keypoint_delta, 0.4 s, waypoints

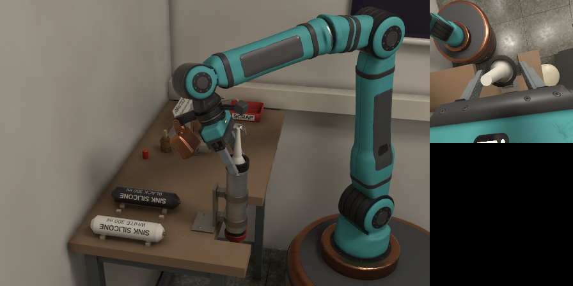R 51 691 1166, 44 90 -9, -21 0 -98, 72. Camera 891, 0 48 88, 100 0 0

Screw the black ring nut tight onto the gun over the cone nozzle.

R522500442367499573554498645
